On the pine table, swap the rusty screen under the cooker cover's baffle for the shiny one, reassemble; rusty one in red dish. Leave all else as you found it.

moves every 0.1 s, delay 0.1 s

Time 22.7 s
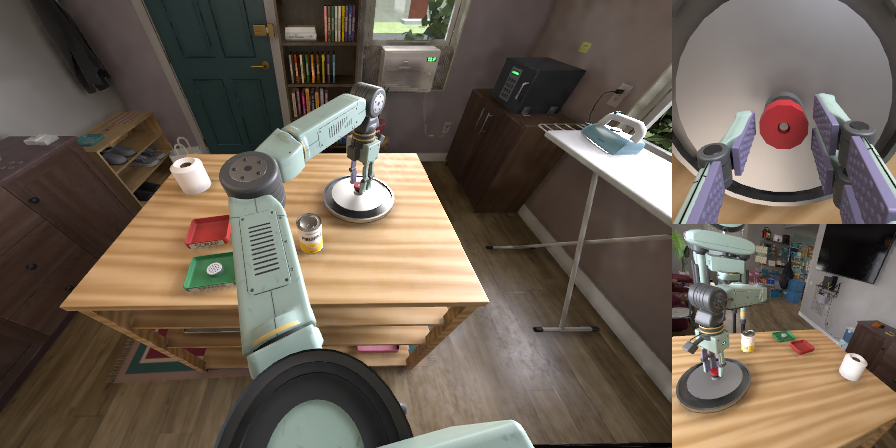C546 R518611403500600500560500420041e465562332

R500500500500558500500
R500500500500558500500
R500500500500558500500
R500500500500557500500
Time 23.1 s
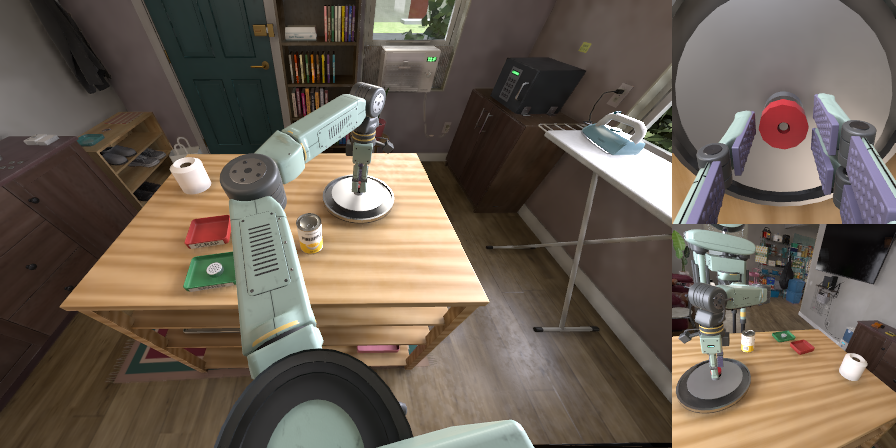C546 R518611403500600500481500402041e465563332

R500500500500559500500
R500500500500558500500
R500500500500558500500
R500500500500557500500
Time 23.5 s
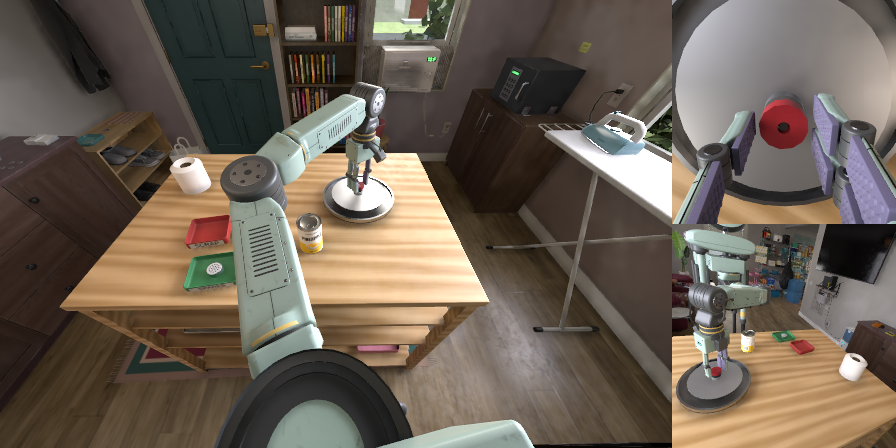C546 R518611403500600500414500449041e464564332

R500500500500557500500
R500500500500556500500
R500500500500550500500
R500500500500538500487
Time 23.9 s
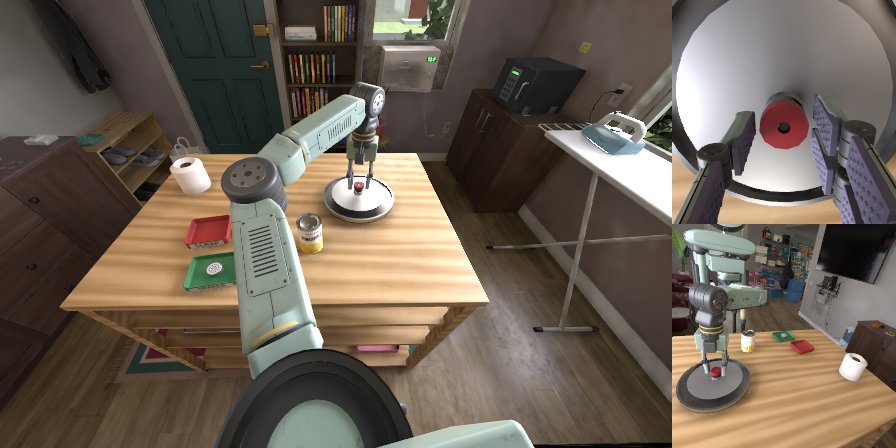C546 R518611403500600500404500528041e464565332

R500500500500523500500
R500500500500508500500
R500500500500487500500e501502501
R500500500500469501500
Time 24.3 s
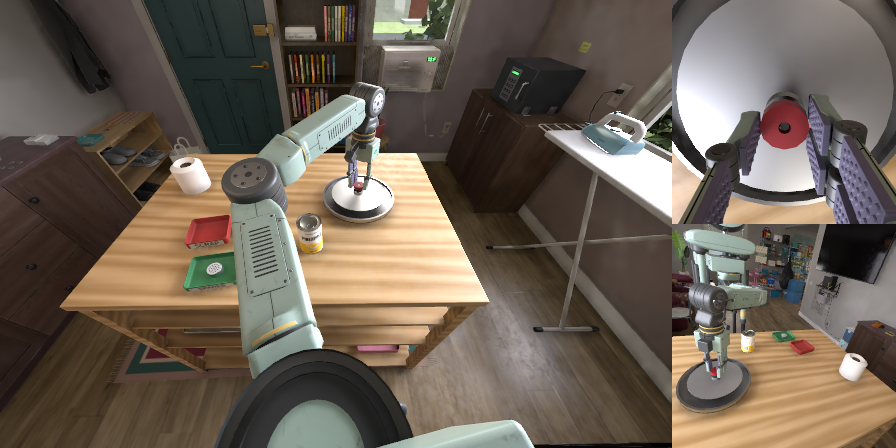C546 R518611403500600500414500551033e464565332

R500500500500455501500
R500500500500446500500
R500500500500444500500
R500500500500443500500
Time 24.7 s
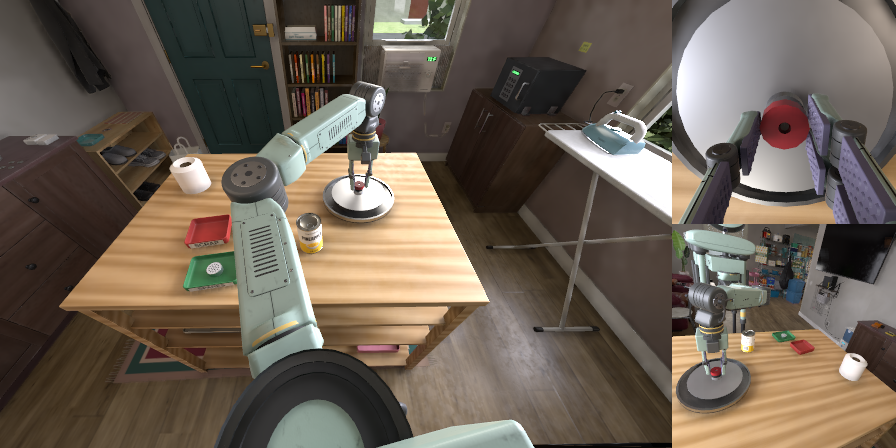C546 R518611403500600500401500487033e465565332

R500500500500442500500
R500500500500442500500
R500500500500443500500e499502500
R500500500500443500500
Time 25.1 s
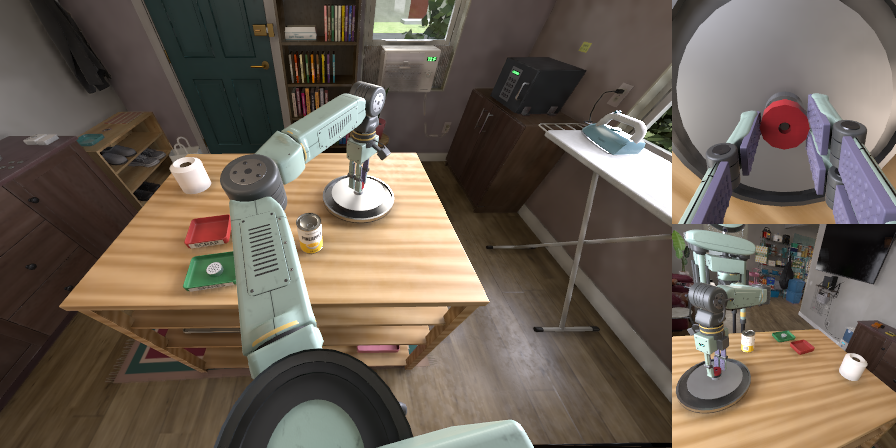C546 R518611403500600500443500418033e465563332

R500500500500443500500
R500500500500443500500
R500500499500442500500
R500500499500442500500
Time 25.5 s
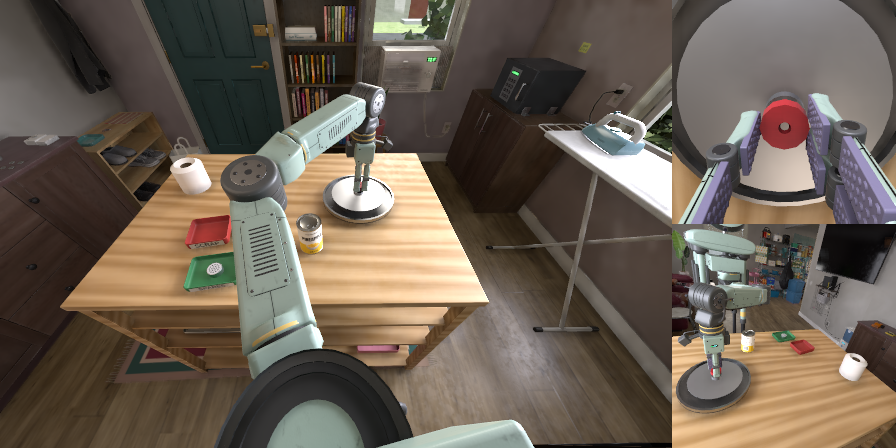C546 R518611403500600500522500402033e465564332

R500500499499441500500
R500500499500441500500
R500500500500443500500
R500500500499443500500
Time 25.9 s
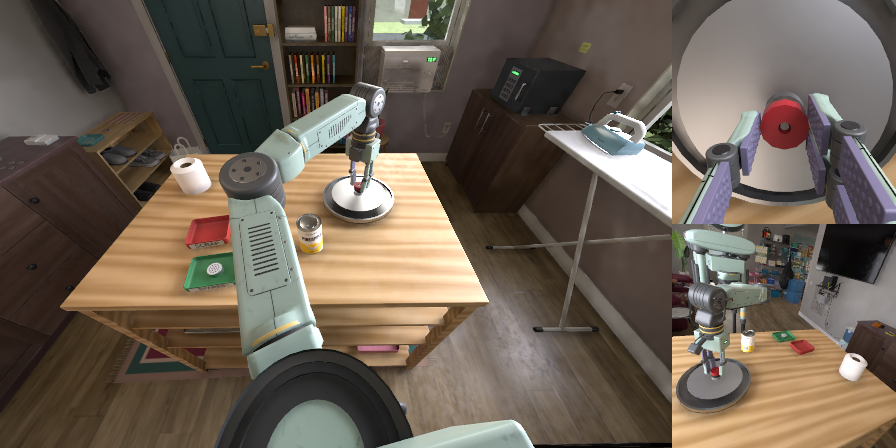C546 R518611403500600500587500451033e464562332

R500500500500442500500
R501500500500441500500
R501500500500442500500
R501500500500442500500
